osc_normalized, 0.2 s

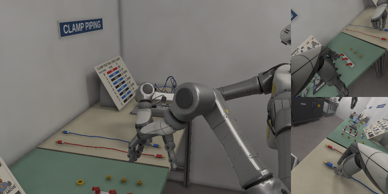R 606 151 886, -17 -3 -98, -15 99 0, 5, tips 16 36 134, 17 67 135, 7 47 80, -11 44 71. L 403 529 1052, 0 0 -100, -100 0 0, 104, tips 9 10 133, 25 -112 135, 7 -113 135, -11 -113 131. Base. Camera 120 1146 1469, 43 -85 -32, -89 -45 -1

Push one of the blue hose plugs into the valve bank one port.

[-0.009, -0.005, -0.043, 0.000, 0.000, 0.000, 0.99, 0.000, 0.000, 0.000, 0.000, -0.015, 0.000, 0.000, 0.000, 0.000, 0.000, 0.000, 0.000, 0.000, 0.000, 0.000, 0.000, 0.000, 0.000, -1.00, 0.000, 0.000, 0.000, 0.000, 0.000, 0.000, 0.000, 0.000, 0.000, 0.000, 0.000, 0.000, 0.000, 0.000, 0.000]
